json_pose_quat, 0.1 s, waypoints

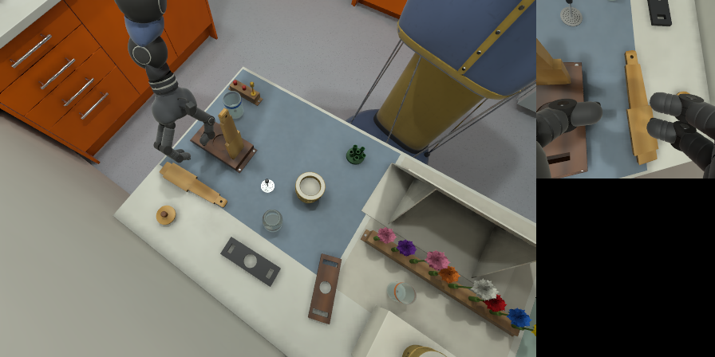R 858 -284 141, 20 46 -86, 96 10 27, 47, tips 0 -36 158, 15 34 160, -15 34 160. Base. Camera 885 101 782, -18 -27 -94, -76 65 -4
{"arm": {"position": [0.858, -0.284, 0.141], "rotation": [0.077, -0.623, -0.737, -0.249], "gripper": 0.047, "thumb": [0.000, -0.036, 0.158], "index": [0.015, 0.034, 0.160], "middle": [-0.015, 0.034, 0.160]}, "base": [0.000, 0.000, 0.000]}

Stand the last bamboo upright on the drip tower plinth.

{"arm": {"position": [0.886, -0.266, 0.125], "rotation": [0.031, -0.612, -0.769, -0.183], "index": [0.015, 0.033, 0.160], "middle": [-0.015, 0.034, 0.161]}}
